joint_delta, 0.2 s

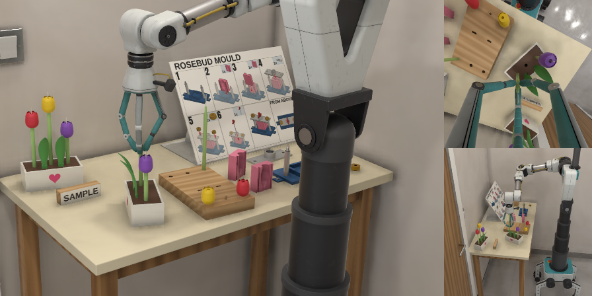R joints 78 13 -103 99 75 -76 10, 497 86 149, 0 0 -100, 19 98 0, 9, tips 0 -12 198, 9 5 199, -9 5 199. Torso joints 531. Camera -847 1065 785, 69 -64 -36, -67 -74 4

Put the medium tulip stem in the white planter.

R508501504507508492505508t500494500i505503500m495503500
